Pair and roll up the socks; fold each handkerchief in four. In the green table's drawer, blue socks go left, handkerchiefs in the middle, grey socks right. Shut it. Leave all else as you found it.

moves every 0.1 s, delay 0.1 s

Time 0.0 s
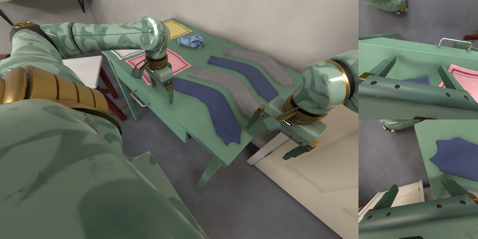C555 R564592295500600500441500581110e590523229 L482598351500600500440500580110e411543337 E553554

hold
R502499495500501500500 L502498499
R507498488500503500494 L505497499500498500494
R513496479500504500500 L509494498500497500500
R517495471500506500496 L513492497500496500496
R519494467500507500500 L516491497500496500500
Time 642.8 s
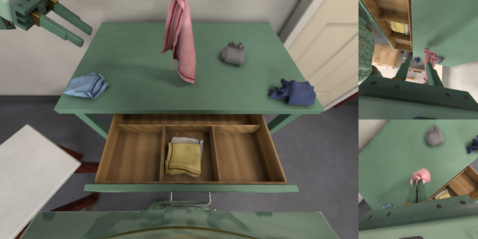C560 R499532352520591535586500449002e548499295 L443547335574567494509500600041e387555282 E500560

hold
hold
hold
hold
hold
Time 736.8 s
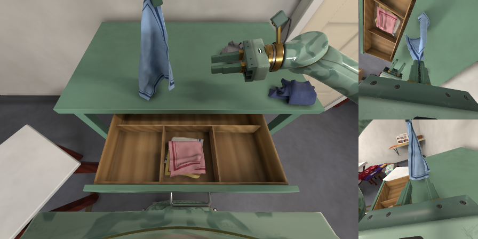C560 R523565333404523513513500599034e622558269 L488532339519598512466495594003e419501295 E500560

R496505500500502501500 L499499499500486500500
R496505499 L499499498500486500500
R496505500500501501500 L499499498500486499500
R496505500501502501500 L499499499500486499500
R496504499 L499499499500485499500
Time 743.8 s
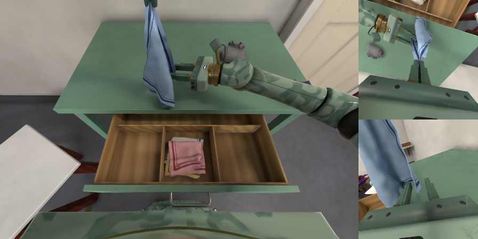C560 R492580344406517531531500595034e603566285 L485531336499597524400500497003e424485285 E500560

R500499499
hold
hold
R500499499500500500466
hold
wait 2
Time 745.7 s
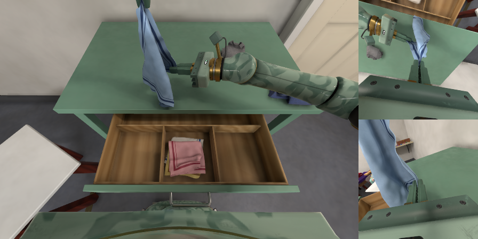C560 R493576344408526529530500596002e605552289 L478532336501597525400500504003e414487284 E500560

R504478500496498489500 L472507497502510500500
R504478500497499488500 L473509497503510500500
R504477500496500487500 L472510497503511499500
R503475500496500486500 L471512496504512499500
R503474501496500485500 L471514497504512499500
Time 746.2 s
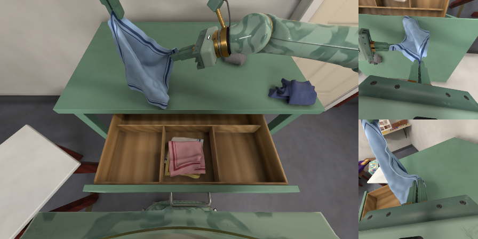C560 R495563344415547525528500596002e603529292 L463537335508595529403501524003e396497280 E500560

R503475502496500485500 L475516497504512499500
R503475501496500486500 L482517497504511499500
R503475500496500487500 L491518498505511498500
R503474501497501487500 L499519498505511497500
R501475501497501488500e480467498 L506521498506510497500
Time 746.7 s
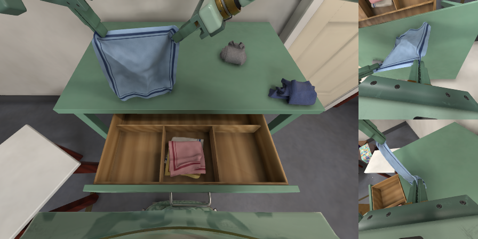C560 R497550344430569520528501596002e595511293 L454546334518592535410500544003e383509276 E500560

R501475501496501488500e479469497 L510523498506509496500
R502476501496502488500 L511521497506510496500
R501478501497502488500 L510519497507510496519
R501479501497501489500 L508514497507509496500
R502482501497501491500 L506509497505508496532
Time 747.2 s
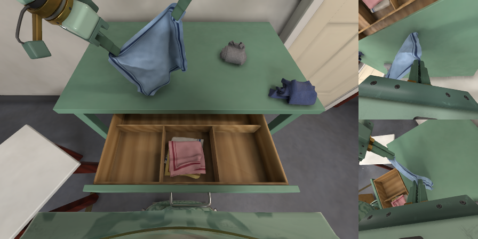C560 R497537345447583517531500595002e583497291 L459558333531586541420500560022e379520274 E500560

R501488500498501493500 L504504497504508496500
R501493500499500495500 L502501496504509496500
R500496499 L494498495504510496500
R500498499500500499500 L485496494504510495500
L476494493504510495500
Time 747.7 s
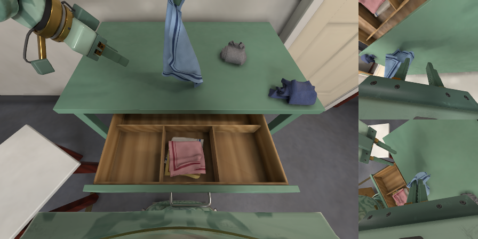C560 R498533345455588514531500595002e577494291 L458559331544580541431500573044e373526268 E500560

L470492492504510496500
L471492493503508497500
L477493495502506498500
L487496498501503499500
hold
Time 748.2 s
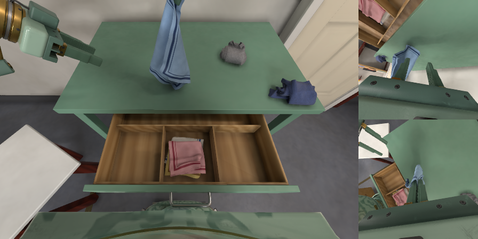C560 R498532345456588514531500595002e577494291 L446556328554575538442500582044e367530256 E500560

L500500499500500500500
hold
hold
hold
hold
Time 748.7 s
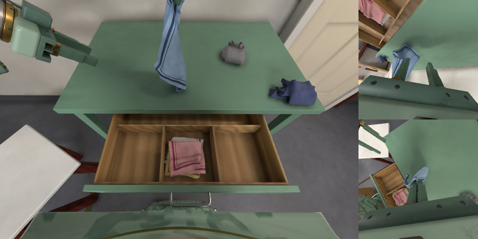C560 R498532345456588514531500595002e577494291 L444556328555574538443500582044e366530255 E500560

hold
hold
hold
hold
hold
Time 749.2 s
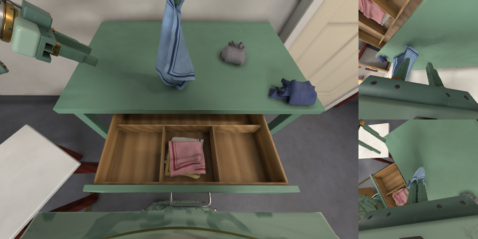C560 R498532345456588514531500595002e577494291 L444556328555574538443500582044e366530255 E500560

hold
hold
hold
hold
hold
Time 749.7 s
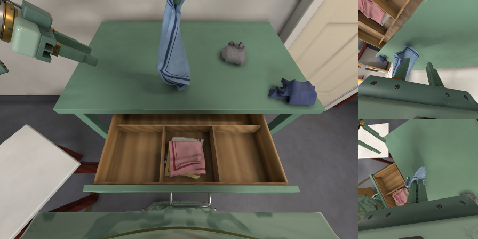C560 R498532345456588514531500595002e577494291 L444556328555574538443500582044e366530255 E500560

hold
hold
hold
hold
hold
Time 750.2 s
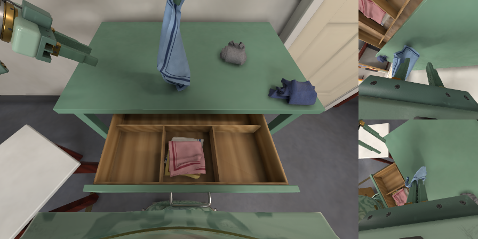C560 R498532345456588514531500595002e577494291 L444556328555574538443500582044e366530255 E500560

hold
hold
hold
hold
hold
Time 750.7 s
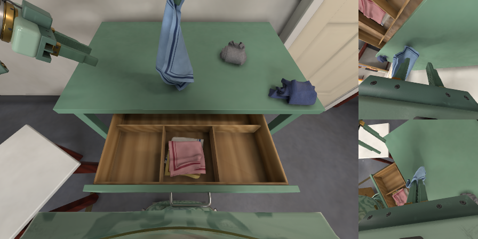C560 R498532345456588514531500595002e577494291 L444556328555574538443500582044e366530255 E500560

hold
hold
hold
hold
hold
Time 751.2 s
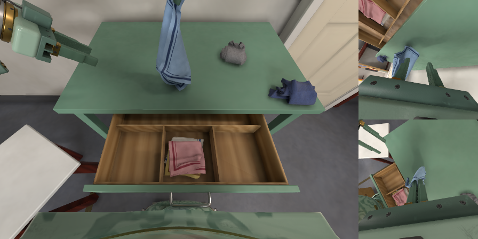C560 R498532345456588514531500595002e577494291 L444556328555574538443500582044e366530255 E500560

hold
hold
hold
hold
hold
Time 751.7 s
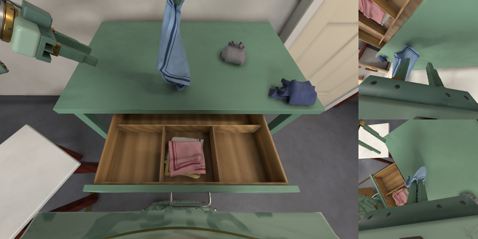C560 R498532345456588514531500595002e577494291 L444556328555574538443500582044e366530255 E500560

hold
hold
hold
hold
hold
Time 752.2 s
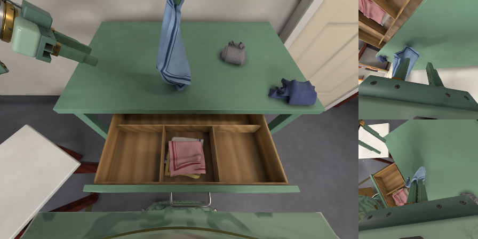C560 R498532345456588514531500595002e577494291 L444556328555574538443500582044e366530255 E500560

hold
hold
hold
hold
hold
L505501501500503498500
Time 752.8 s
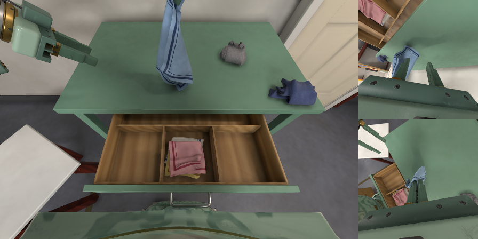C560 R498532345456588514531500595002e577494291 L444556328555574538443500582044e366530255 E500560

L510503502501506496497
L516505502502510494500
L520505502502512493500
L522506502502513492500
L522506502502514492500e507505515
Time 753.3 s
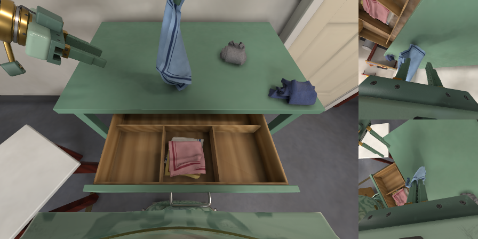C560 R498532345456588514531500595002e577493291 L452558329567568530457503590041e368533260 E500560

L521506502502514492500
L521506502502513492500
L521507502502513492500
L521506502502513492500
L521506502502513492500
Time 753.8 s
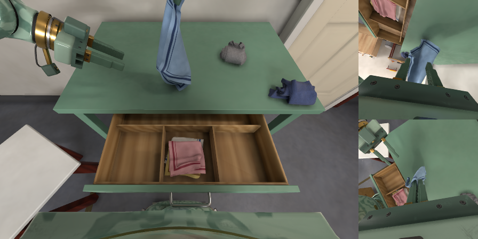C560 R498532345456588514531500595002e577494291 L464562331582556512482504598041e373538269 E500560

L521506501502514492500
L521505501502513492500
L520506502502513492500
L516505501502510493500
L511503500501507495500e512515510
